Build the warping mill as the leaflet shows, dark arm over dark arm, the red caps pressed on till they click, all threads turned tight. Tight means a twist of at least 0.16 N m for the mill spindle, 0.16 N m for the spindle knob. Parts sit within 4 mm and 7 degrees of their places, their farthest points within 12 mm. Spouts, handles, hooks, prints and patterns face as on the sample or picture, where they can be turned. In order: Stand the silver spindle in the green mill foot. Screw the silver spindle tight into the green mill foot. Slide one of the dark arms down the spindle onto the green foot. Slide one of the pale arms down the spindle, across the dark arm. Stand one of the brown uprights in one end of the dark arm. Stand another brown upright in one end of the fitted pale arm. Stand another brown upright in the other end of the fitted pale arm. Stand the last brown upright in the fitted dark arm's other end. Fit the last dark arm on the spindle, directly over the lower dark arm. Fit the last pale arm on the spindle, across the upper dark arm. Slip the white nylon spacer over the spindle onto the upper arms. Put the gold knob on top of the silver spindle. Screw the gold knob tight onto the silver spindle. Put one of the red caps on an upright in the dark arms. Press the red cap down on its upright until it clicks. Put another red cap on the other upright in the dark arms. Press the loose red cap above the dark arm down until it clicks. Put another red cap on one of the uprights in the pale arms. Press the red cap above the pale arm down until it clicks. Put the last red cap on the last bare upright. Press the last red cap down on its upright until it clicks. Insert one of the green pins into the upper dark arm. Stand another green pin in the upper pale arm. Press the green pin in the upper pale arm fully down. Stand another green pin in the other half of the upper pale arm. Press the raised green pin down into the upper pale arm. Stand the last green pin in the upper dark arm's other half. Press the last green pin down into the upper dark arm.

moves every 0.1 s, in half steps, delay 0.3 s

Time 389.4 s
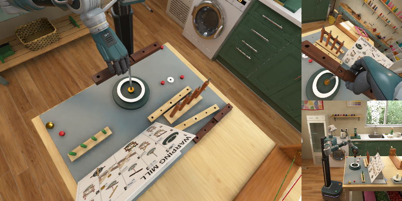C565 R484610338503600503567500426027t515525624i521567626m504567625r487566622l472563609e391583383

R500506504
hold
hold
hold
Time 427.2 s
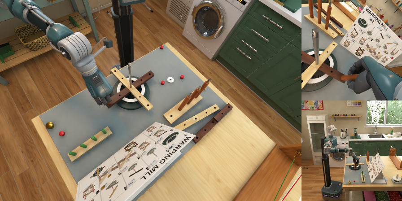C565 R468640323491599514563516424014t511531623i522557626m504562626r488573622l472575610e391579384

hold
R502498502500500502500i500500499
R504498502i500503500
R504498504500500502500i501504500
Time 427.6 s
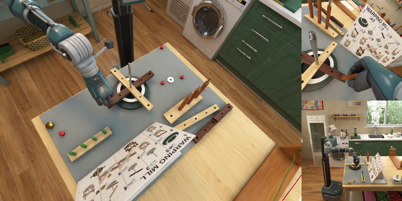C565 R468640322490598515563518425013t512533624i521559626m504564627r488573622l472575610e392578384

R504498504498500502500i501502499
Ri500499499
Ri499498500
hold
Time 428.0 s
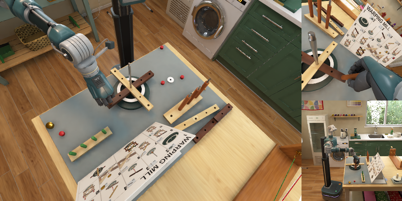C565 R468640322489598516563519425014t512534624i521562626m504564627r488573622l472575610e393577383

hold
Rt500506499i500499500m500495499
Rt500502500m500498500
Rt500499500i500501500m500501500r500501500l500501500
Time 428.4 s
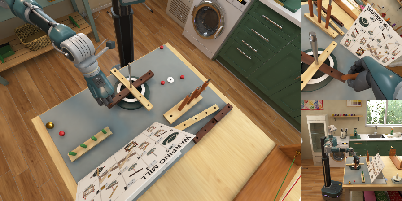C565 R469640322488598515563519425014t512534624i521561626m504564627r488573622l472575610e393577383

Ri500502500r500502500l500502500
Rt500498499i500503499m500502499r500503500l500503500
Rt500498500i500503500m500503500r500503500l500503500
Rt501494500i500506500m500505499r500505500l500506500
Rt502490500i500509500m500507499r500508500l501507500
Rm500505499r500505500l500506500
Rt502495500m500502499r500501500l500502500
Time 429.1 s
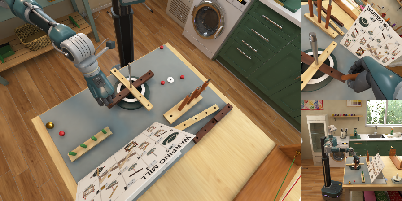C565 R469640322489598515563519424019t512531624i521564625m504567627r488576622l472578610e393577383

R502496504r500498500l500498500
R502480504r500496500
R502460502r500496500l500497500
R500440502r500495500l500497500
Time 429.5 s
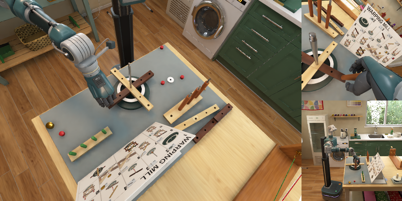C565 R469640322489598515563519424035t514522624i521572625m504573626r487582622l472585610e393577383

R500428504r500495500l500495500
R502420504r500496500l500495500e506474504
R502420502l500495500e508470504
R504416502500502500500e512470502
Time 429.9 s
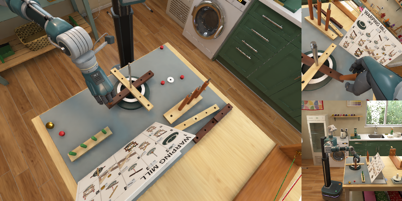C565 R469632322489598515563519424036t515522624i521572625m504572625r488577622l472581610e393575383

R506412504500504500500e514470501
R518410503500508500500e524466497
R536414503498514500500e538460493
R562432504498516500500e551458486
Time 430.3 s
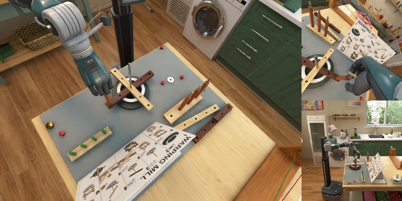C565 R469615322489598515562519424036t515522624i521572625m504572625r488573622l472575610e394569384

R582458503498516500500e563462482
R598488502498516500500e573470477
R606508502498514498500e579478477
R608516502498514498500e583484477
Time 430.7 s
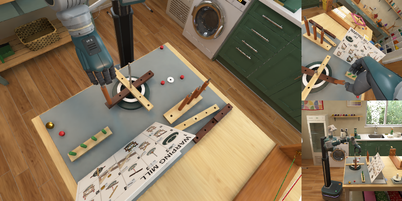C565 R476597322490598515555518419036t515522624i521572625m504572625r488573622l472575610e402561383

R608520504498514500500e589488479
R608520504498514500500e593492482
R608520504498514498500e598498486
R608520504498514498500e602504490
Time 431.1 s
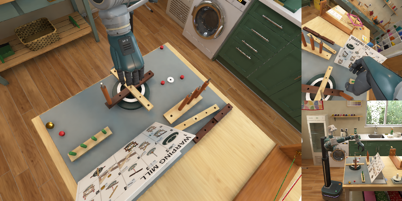C565 R499598321492599515546517413036t515522624i521572625m504572625r488573622l472575610e420555378

R608522504496514498500e606506496
R608520504496514498500
R606522504498514500500
R602526502498514500500
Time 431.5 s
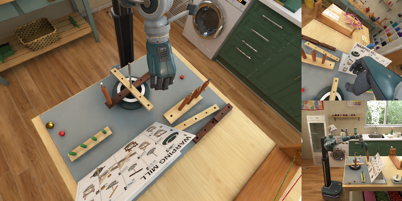C565 R522602321494599515536516408036t515522624i521572625m504572625r488573622l472575610e441553375

R594536502496514500500
R570552503496514498500e583536515
R544566504498512498500
R518558503498508498500
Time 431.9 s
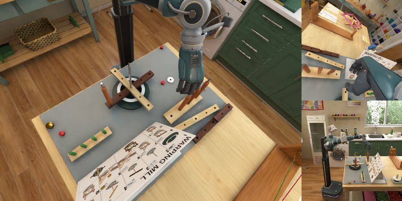C565 R546608321496599514526515405036t515522624i521572625m504572625r488573622l472575610e466558376

R504546504498504500500
R500522502
R500508504
hold
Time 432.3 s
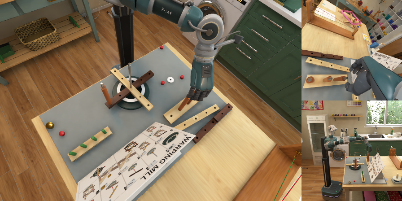C565 R557620321498599513518513403036t515522624i521572625m504572625r488573622l472575610e478565378

hold
R498514502
R498532502
R498550502500502500500
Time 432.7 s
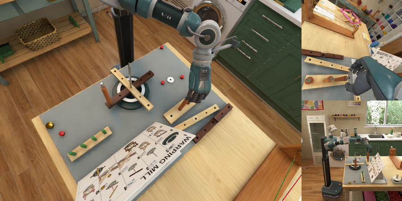C565 R557624321497599512518513402036t515522624i521572625m504572625r488573622l472575610e478566378

R500562504
R500572504
R500572504
R500562504
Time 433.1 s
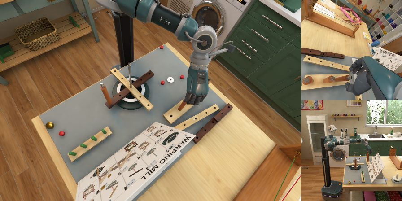C565 R556630321498599512517513402036t515522624i521572625m504572625r488573622l472575610e478569376

R500546504
R500530504
R500518504
R500508504
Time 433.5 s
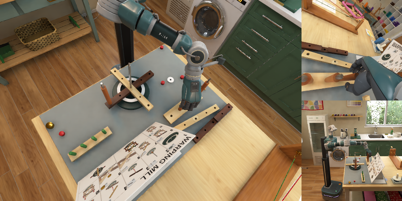C565 R556645321498599513517513402036t515522624i521572625m504572625r488573622l472575610e478576374

hold
hold
Rt501507500i500492500m500492500
Rt502512500i501494501m500493501
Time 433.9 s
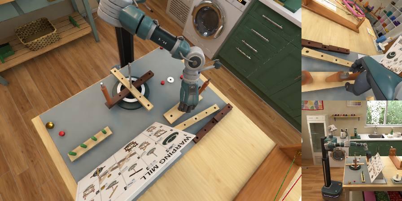C565 R556650322498599513517513402036t515522624i521572625m504572625r488573622l472575610e478579374

Ri500494501m500493501
R500500502i500493500m500493500
Ri500493499m500494499
Rt500502500m500495499
Rt499503500m500494498
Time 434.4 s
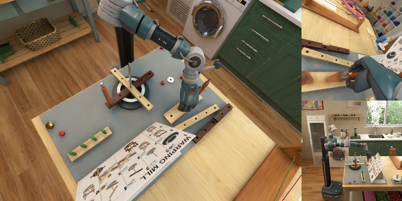C565 R556650322498599513517513402020t516531624i521566626m504566626r488573622l472575610e478579374

Rt499505499i499498500m500492497
Rt499508498i499498500m501491496
Rt499510497i500499500
Rt498512497m501492496
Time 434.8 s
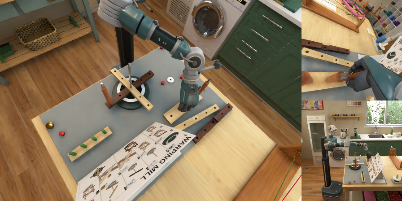C565 R556650321498599513517513402014t517532625i521560625m504561626r488573622l472575610e478579374

Rt498514496
R502496504
R502482504
R500464504
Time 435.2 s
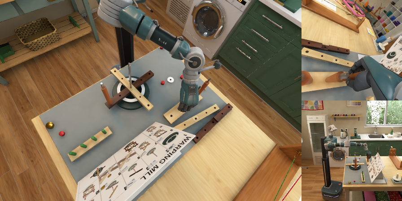C565 R556650321498599513517513402012t517533625i521560626m504560626r488573622l472575610e478579374

R498450504
R494438506
R480426513500502498500
R465420521500506498500
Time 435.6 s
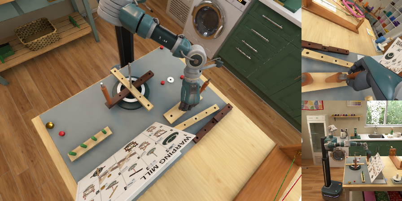C565 R557646321498599513517513402012t517534625i521560626m504561626r488573622l472575610e478577374

R441428534500510500500e440440498
R422442543500514502500e424438501
R412452547502516502500e416444503
R410456550502516500500e414452507
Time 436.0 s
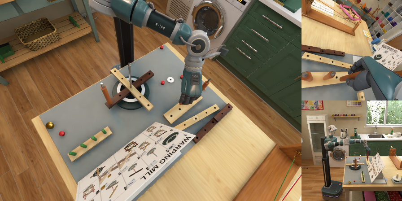C565 R553631323499599512515512402012t517534625i521560626m504561626r488573622l472575610e471568374

R410456550500516502500
R410456550500516502500
R412456549502514502500
R412458549502514502500e419470523
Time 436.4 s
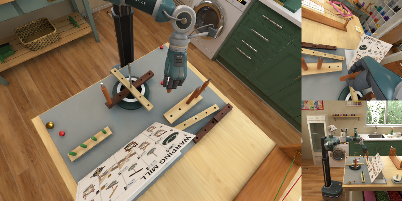C565 R534620333500599513504513401012t517534625i521560626m504561626r488573622l472575610e453555375

R412458549502516502500e419472529
R410458550500516500500e419480531
R410460550500516502500
R408464552502516502500
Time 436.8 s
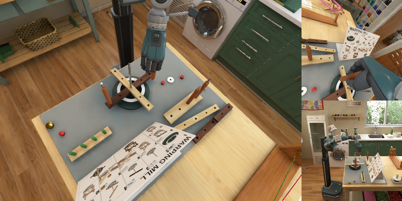C565 R514611343501599512493513401012t517534625i521560626m504561626r488573622l472575610e434547379

R406478552502516502500
R406494552502516502500
R414520547502516502500e423524527
R426546541502514502500e433532521
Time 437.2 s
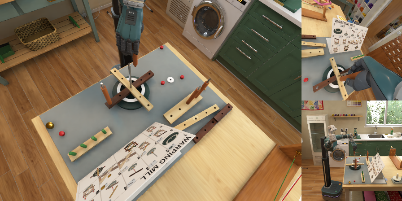C565 R495602353503599512481512403012t517534625i521560626m504561626r488573622l472575610e416544387

R443572532500510502500e448540508
R461590524500508502500e466546493
R477600515e479554481
R488596510e489558474
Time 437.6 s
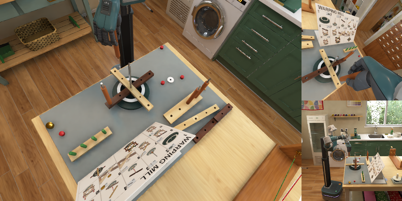C565 R476606363504599512470513406012t517534625i521560626m504561626r488573622l472575610e399549393

R496574506e495544478
R500548504e497532484
R502522504e498520490
R502504504500502500500
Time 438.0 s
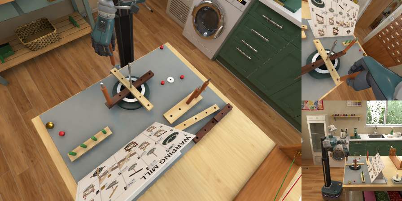C565 R469627367504599513466513407012t517534625i521560626m504561626r488573622l472575610e394560389

hold
hold
R502500502498500500500
R502502502496500498500
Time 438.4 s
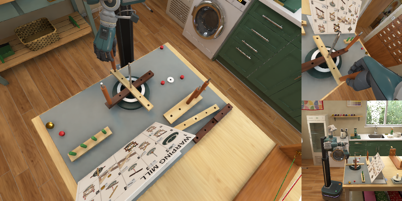C565 R469633367504599513466513407012t517534625i521560626m504561626r488573622l472575610e395564386

R502506504
R500508504496500500500
hold
hold
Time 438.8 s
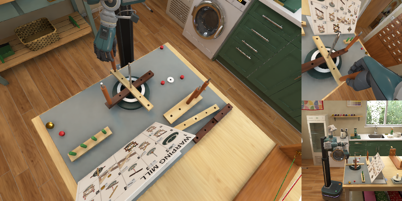C565 R469633367504599511466512407012t517534625i521560626m504561626r488573622l472575610e395564386

R502500504
hold
hold
R502500504
R502502504500498502500
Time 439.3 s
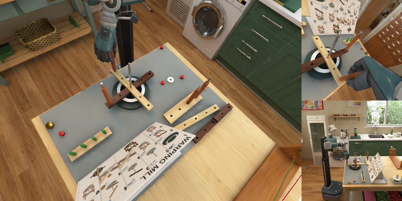C565 R469635367504599510466511407012t517534625i521560626m504561626r488573622l472575610e395565386

R502504504
R502506504
R502510504
R502514502e498518494
R502516502e496524492
